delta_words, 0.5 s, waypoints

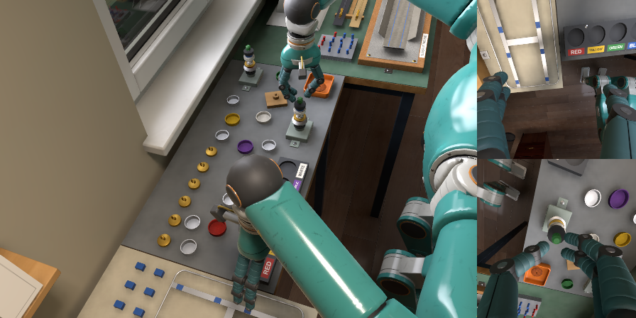R 81 697 779, 0 100 0, -100 0 -1, 18, tips 0 -19 146, 12 19 147, -12 14 146. L -24 659 311, 0 100 0, 50 0 86, 126, tips 0 75 145, 12 -74 147, -12 -74 147. Base. Camera 834, -8 77 64, 99 11 0

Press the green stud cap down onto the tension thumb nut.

R left 18 up 9 near 5 open 2t500499500i500500499m500504501 B500500500
